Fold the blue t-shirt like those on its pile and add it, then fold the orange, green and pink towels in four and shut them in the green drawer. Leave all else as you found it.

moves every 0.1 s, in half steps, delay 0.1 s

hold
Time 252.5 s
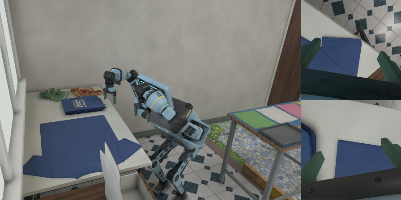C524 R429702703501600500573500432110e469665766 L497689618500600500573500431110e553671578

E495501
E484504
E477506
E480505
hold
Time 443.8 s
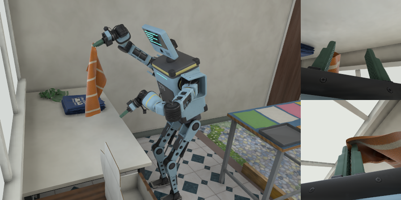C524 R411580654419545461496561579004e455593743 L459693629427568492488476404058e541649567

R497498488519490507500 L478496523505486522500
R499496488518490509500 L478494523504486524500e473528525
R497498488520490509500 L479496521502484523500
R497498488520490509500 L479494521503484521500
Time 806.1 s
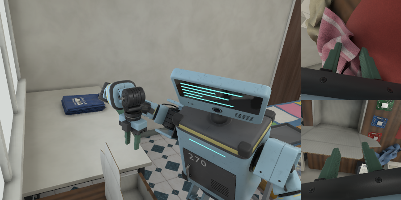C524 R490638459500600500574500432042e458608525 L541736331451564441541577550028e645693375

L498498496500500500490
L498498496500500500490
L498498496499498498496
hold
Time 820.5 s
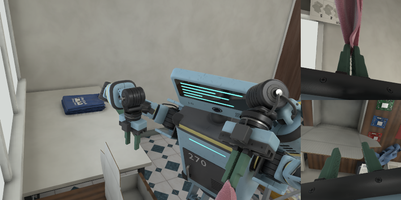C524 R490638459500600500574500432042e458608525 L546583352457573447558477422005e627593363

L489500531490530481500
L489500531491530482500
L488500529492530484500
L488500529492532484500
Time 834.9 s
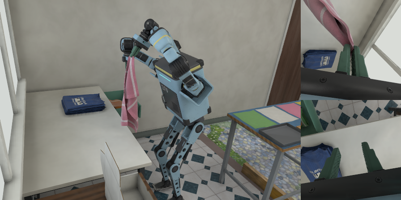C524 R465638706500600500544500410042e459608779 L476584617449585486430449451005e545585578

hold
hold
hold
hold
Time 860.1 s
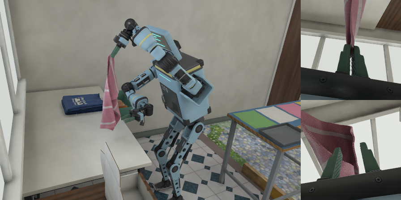C524 R467692611424509435565500424036e466676711 L447584613449583477534495406005e530584595

R475500473498498499500e498488490
R473498472e498486490
R473500472499498502500e501490489
R473500472499498502500e502492490
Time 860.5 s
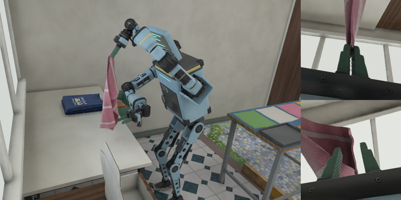C524 R462692606425508435566500424036e466674709 L447584613449583477534495406005e530584595

R473500472500498500500e501492489
R473498472500498500500e502490487
R475502473500498500500
R479500479
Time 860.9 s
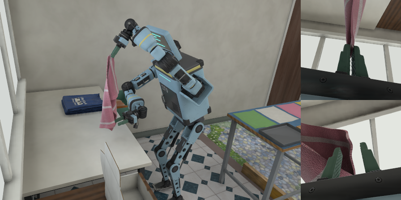C524 R456693600426508434567500425036e466672706 L447584613449583477534495406005e530584595

R485500486500498500500
R493500492
hold
hold
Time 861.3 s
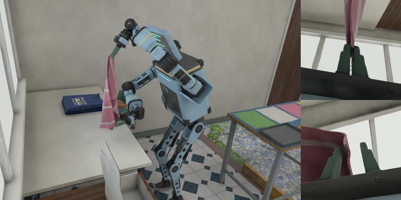C524 R453692596426507433567500426036e467672704 L447584613449583477534495406005e530584595

hold
hold
hold
hold
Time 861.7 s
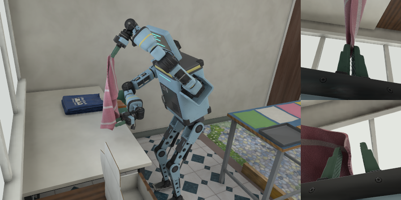C524 R453693596426507433567500426036e467672704 L447584613449583477534495406005e530584595

hold
hold
hold
hold
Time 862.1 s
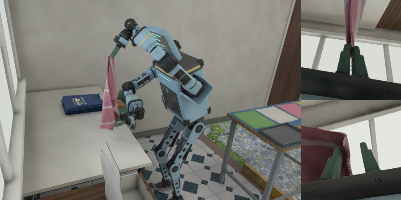C524 R453693596426507433567500426036e467672704 L447584613449583477534495406005e530584595

hold
hold
hold
hold
hold
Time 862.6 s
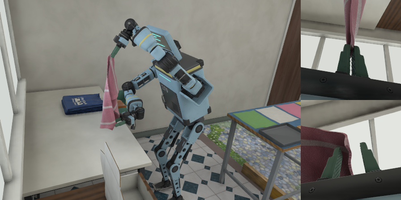C524 R453693596426507433567500426036e467672704 L447584613449583477534495406005e530584595

hold
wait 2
R499498497500500500496
R497498496499500502487
R494500493
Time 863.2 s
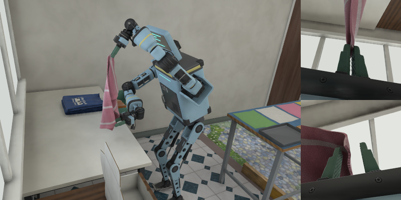C524 R453692596426507433567500426028e467672704 L447584613449583477534495406005e530584595

R494500493
R495500496
hold
R500500500
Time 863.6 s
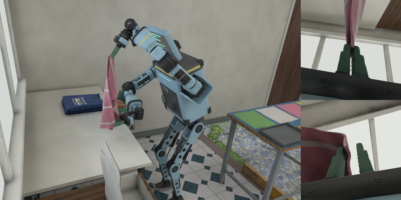C524 R451692595426507433567500426023e467672704 L447584613449583477534495406005e530584595

R500500500500500500491
hold
hold
hold
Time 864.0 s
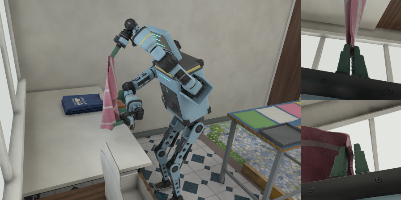C524 R451692595426507433567500426014e467672704 L447584613449583477534495406005e530584595

R500500500500500500494
hold
R500500500500500500495
hold
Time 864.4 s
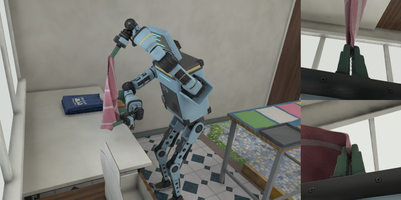C524 R451692595426507433567500426003e467672704 L447584613449583477534495406005e530584595

hold
hold
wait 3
R501500503504498495500 L501502498
R505500504511498490500 L501504494498502499500
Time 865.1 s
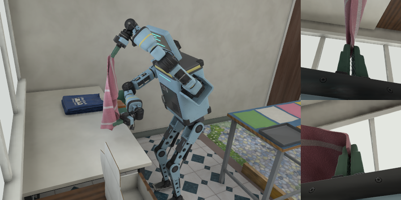C524 R451692595426507433567500426003e467672704 L447584613449583477534495406005e530584595

R507500508518498486500e486478507 L500508491496504498500
R510502511522496482500e483474508 L501510489496506498500
R509504513526496479500e482474509 L502510487496506498500
R508504515526496479500e483474508 L502510487496506498500
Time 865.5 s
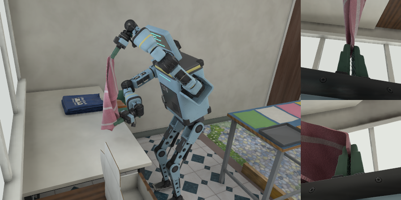C524 R453693597429522433569502428003e465668705 L447585611449583476531492405005e531585593

R510502516526496479500 L503510488496506498500
R509500518526496479500 L503510488497506496500
R509500518526496479500 L501510489497506496500
R509500518525496481500 L501510489496506498500
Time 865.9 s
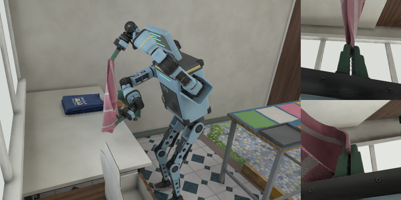C524 R455693600436545437572505431003e461663707 L448588608449583477527489404005e532586591

R508502520525494481500 L503510488496506498500
R508500520526494479500e490470502 L503510488496506498500
R508498521526496479500e492470498 L503510488496506498500
R508498521526496479500e495474497 L502510490496506498500
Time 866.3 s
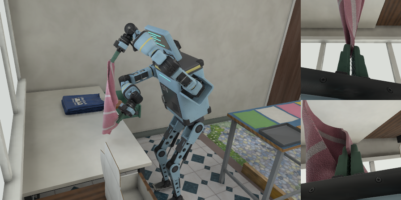C524 R457694604446564445575507434003e459657707 L448590606450583477522487403005e532588588

R507500523526496479500e495478497 L503510488496506498500
R507496523525496481500 L503508488496506498500e510500489
R508498526526496479500 L503510488497506496500
R507494523526496479500 L505508489496506498500
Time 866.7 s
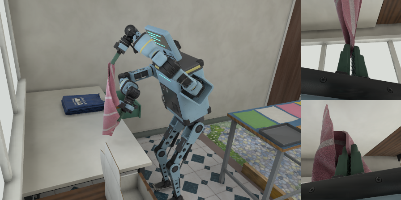C524 R458693609459581458578508438003e458652707 L448592603450583477518484403005e534589585

R506498525526496479500 L505512489496506498500
R506496525525494481500 L505510489496506498500
R508494526525494481500 L504508491496506498500
R508494526526496479500 L504508491496506498500
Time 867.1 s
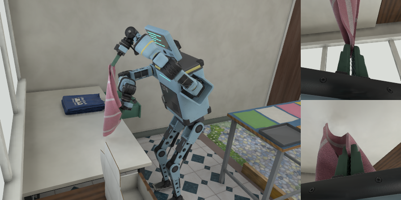C524 R459692615473592473581507442003e458649705 L449594601450584477513481403005e535590583

R507494528526496479500 L504508491496508498500
R505494527525496481500 L505510489497508496500
R505490531523494484500 L508510488495508496500
R503486537519490487500 L510512487495510497500
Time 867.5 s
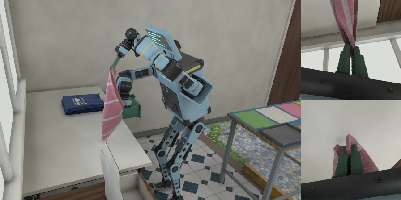C524 R461691621488599491584505446003e460647702 L450596599450584478508478403005e536591580

R494482550512486494500 L514516485493514497500
R487480560504484502500 L516518481492516494500
R483476563500486504500e467488564 L515516483491516491500
R482476562500486504500 L515514483492516494500
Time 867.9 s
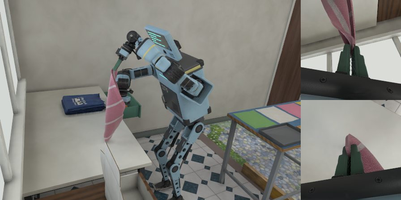C524 R460687631492600499589506454003e457645708 L453600595451584478497473404005e539594576

R480478561500486504500 L515514483492516494500
R478478560500486504500e477478562 L517514484492514494500
R475476561500486504500e478462565 L516514485494514495500
R475476561500486504500e483468565 L516514485494514495500
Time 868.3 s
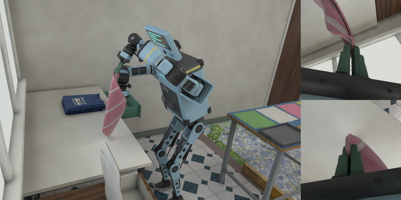C524 R455682644489599497593509463003e451642721 L456603592453585478485468407005e541596572

R475476561500486504500 L515516483492516494500
R476474560500486504500 L517516484492516494500
R477474558502484505500 L517522484493516492500
R475470557502482505500 L518524484491518491500
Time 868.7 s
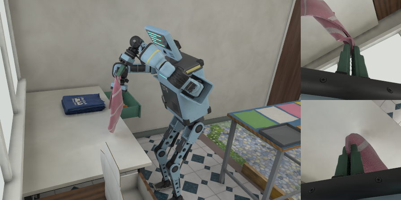C524 R450677657486599496595512473003e448637735 L460606588454586479473464411005e545598569

R476466555501482507500 L522528486491520491500
R479464554499480506500 L524532487493520492500e526514479
R480460552501478507500 L527536491493522492500
R478460551501478507500 L528538491491522491500
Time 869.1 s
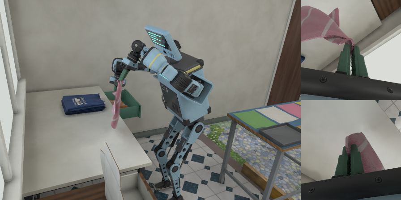C524 R445670669482598493598517486003e447634748 L464612585456588480458461418005e549602564

R478456551501478507500e507476554 L530542492492522489500
R478458551501478507500 L532546493490524489500
R480458548500476509500 L531548495490526489500
R481460544500474509500 L530550497490526489500
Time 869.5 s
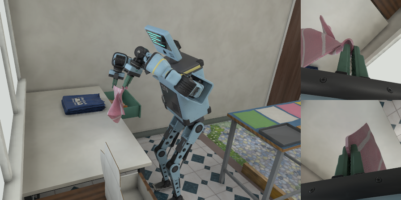C524 R440661680478597490598522502003e448630760 L470621584459589482442459429005e554606560

R483458545500474509500 L532554498491526487500
R485458546500474509500 L537558497491526487500
R485460546502472510500 L538560500493526488500
R487464541502474510500 L535558501493526486500e527518486
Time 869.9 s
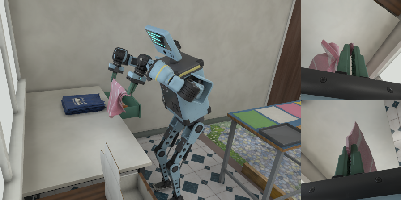C524 R437652689475596485594528521003e451628770 L477633584463592484426461445005e559612556

R492474531501478507500 L529546500494520488500e520512492
R494484522501484507500 L521532499495514491500
L510520502498508495495
R498496499
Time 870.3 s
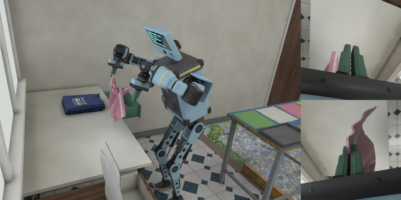C524 R435646696472594481587533537003e454627777 L483643584468594486415465460004e564616553

hold
hold
hold
hold
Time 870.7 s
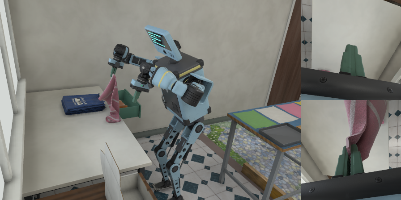C524 R435646696472594481587534537003e454627777 L484644584469594486415466461000e564616553

R500500500 L500500500
hold
hold
hold
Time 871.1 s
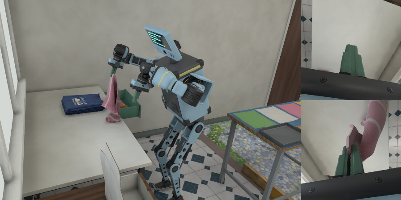C524 R435646696472594481587534537003e454627777 L484644584469594486415466460000e564616553

hold
hold
hold
hold
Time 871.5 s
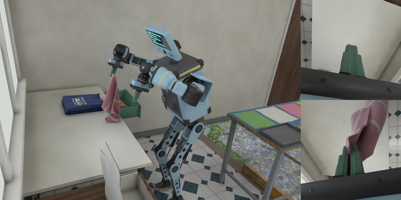C524 R435646696472594481587534537003e454627777 L484644584469594486415466460000e564616553

hold
hold
hold
hold
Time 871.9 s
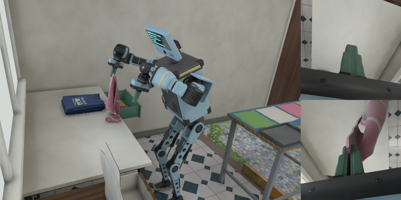C524 R435646696472594481587534537003e454627777 L484644584469594486415466460000e564616553

hold
hold
hold
hold
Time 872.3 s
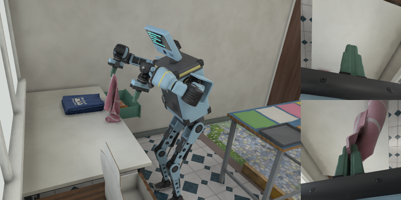C524 R435646696472594481587534537003e454627777 L484644584469594486415466460000e564616553

hold
hold
hold
hold
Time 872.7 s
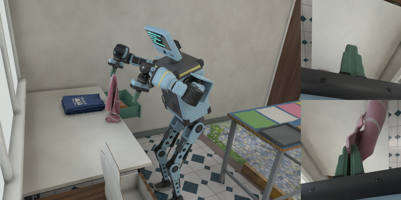C524 R435646696472594481587534537003e454627777 L484644584469594486415466460000e564616553

hold
hold
hold
hold
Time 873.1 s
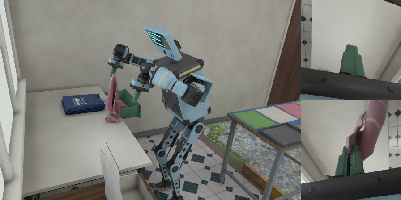C524 R435646696472594481587534537003e454627777 L484644584469594486415466460000e564616553

hold
hold
hold
hold
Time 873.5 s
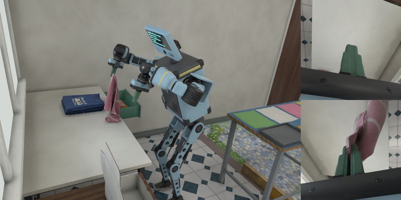C524 R435646696472594481587534537003e454627777 L484644584469594486415466460000e564616553

hold
hold
hold
hold
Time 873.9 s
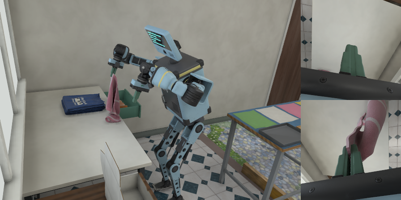C524 R435646696472594481587534537003e454627777 L484644584469594486415466460000e564616553

hold
hold
hold
hold
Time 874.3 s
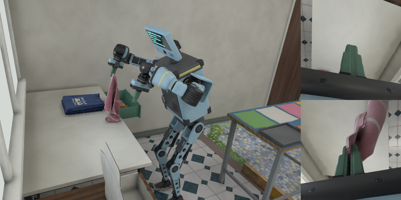C524 R435646696472594481587534537003e454627777 L484644584469594486415466460000e564616553

L498510514501506503510
L494522532500512504509
L489536550498516508500
L486546562499522511506
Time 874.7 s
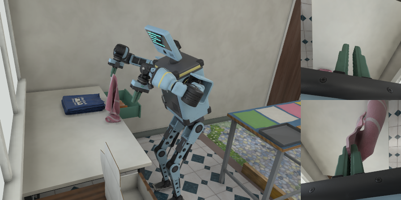C524 R435646696472594481587534537003e454627777 L483647587467594487414465464008e563618553

L487552569501524512500
L487552569501524512511
L487552569501524512500e479520503
L488552567501524512505e479522503
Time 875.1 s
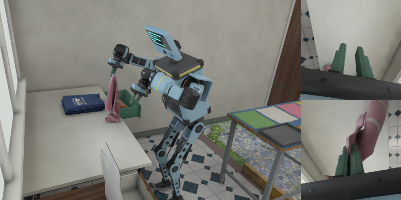C524 R435646696472594481587534537003e454627777 L480657601458590493412457479020e559622553

L488552567501526512500e475524506
L488554567501524512505
L491556566501524512500
L491556566500524513500
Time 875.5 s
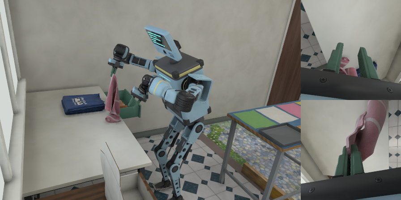C524 R435646696472594481587534537003e454627777 L477669616450586502414450494030e554627554

L491554566502524514500
L491556565502524514504
L491556565502526514500
L492558565504526515500
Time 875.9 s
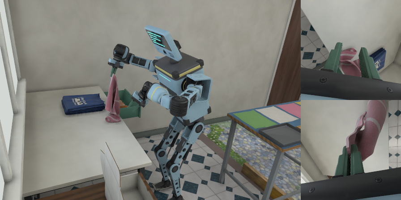C524 R435646696472594481587534537003e454627777 L475681630443581512419442509034e547636557

L492558563504524515500e479546517
L495558562504524515504
L495558562502524514500
L496562560502524514500
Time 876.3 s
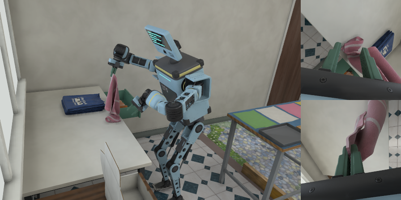C524 R435646696472594481587534537003e454626777 L473694644438574525429433522038e542647561

L493558561502524514500
L495558557503524512500
L497548547503520512500
L500536533502514510503
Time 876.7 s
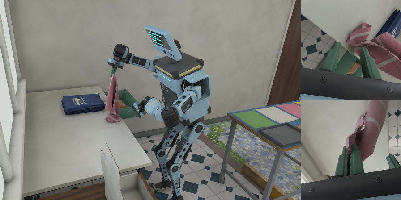C524 R435646696472594481587534537003e454627777 L472707657436567538441426533038e539659566

L499518517
hold
hold
hold
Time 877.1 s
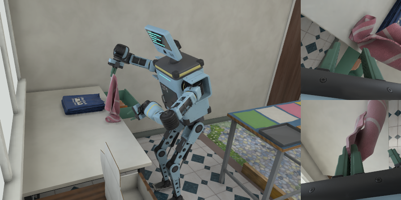C524 R435646696472594481587534537003e454627777 L472712661436564542447423536041e538664568

hold
hold
hold
R500498500
R501490498 L502498496505496498500
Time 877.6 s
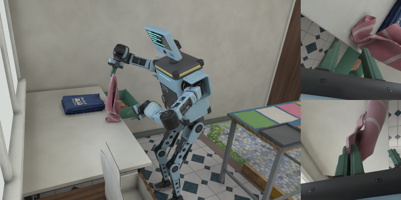C524 R435646696472594481587534537003e454627777 L472712661436564542447423536041e538664568

R499478497499500502500 L505494494512490497500
R498466495 L507490490520484496500
R497458492498498504500e500472487 L507488490522480495500
R496454489e501468489 L507488490525478494500
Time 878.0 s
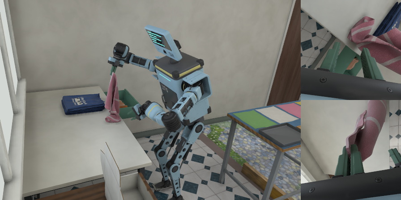C524 R434642695471594481586534537003e453625775 L473710660434562543443422525041e542666567

R496452489498500504500e502466490 L505488489527478495500
R495454491498500504500e506460492 L505488489527478495500
R496452489e506462492 L504486491527478495497
R494456488498498504500e504464486 L504490491526478492500
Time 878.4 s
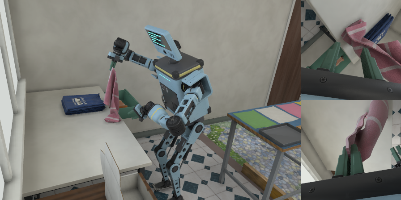C524 R433631693469593479585537537003e454617773 L474708658430556544438422500041e549672565

R494456488e508464488 L502488492525478494500
R494456488497500505500e507466486 L499488493525476494500
R494458488e504472482 L499490493527476495500
R493456488498500504500e502478481 L498488495527478495500
